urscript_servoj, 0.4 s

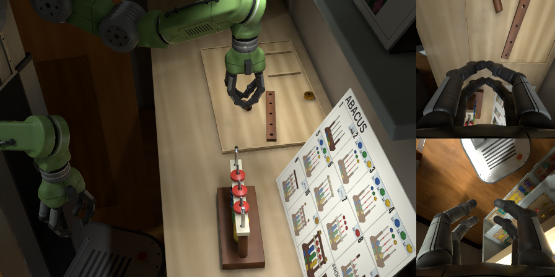R joints -8 -68 34 128 142 115 87, 168 -185 42, 0 0 -100, 46 89 0, 30, tips 18 -23 146, 18 23 147, -18 23 147, -18 -23 147. L joints 1 -24 80 57 61 -149 -96, 465 203 152, 0 0 -100, 92 40 0, 0, tips 18 6 146, 18 -6 146, -18 -6 147, -18 6 147. Torso joints 708. Base. Camera 721 -854 982, -24 71 -66, 96 29 -4
servoj([-0.1426, -1.1797, 0.5897, 2.2261, 2.4775, 2.0030, 1.5236]) # right
rq_move(195) # right
set_thumb([0.018, -0.023, 0.146]) # right
set_index([0.018, 0.023, 0.147]) # right
set_middle([-0.018, 0.023, 0.147]) # right
set_ring([-0.018, -0.023, 0.147]) # right
servoj([0.0129, -0.4233, 1.3991, 1.0002, 1.0627, -2.6042, -1.6768]) # left
rq_move(255) # left
set_thumb([0.018, 0.006, 0.146]) # left
set_index([0.018, -0.006, 0.146]) # left
set_middle([-0.018, -0.006, 0.147]) # left
set_ring([-0.018, 0.006, 0.147]) # left
set_torso([0.708])
set_base([0.000, 0.000, 0.0000])

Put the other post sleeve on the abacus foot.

servoj([-0.1415, -1.1771, 0.5873, 2.2231, 2.4797, 1.9992, 1.5247]) # right
rq_move(194) # right
set_thumb([0.018, -0.023, 0.147]) # right
servoj([0.2442, -0.4127, 1.3253, 1.0351, 1.0159, -2.5418, -1.9209]) # left
rq_move(190) # left
set_thumb([0.018, 0.024, 0.147]) # left
set_index([0.018, -0.024, 0.147]) # left
set_middle([-0.018, -0.025, 0.147]) # left
set_ring([-0.018, 0.024, 0.147]) # left
set_torso([0.709])
set_base([0.000, 0.000, 0.0001])
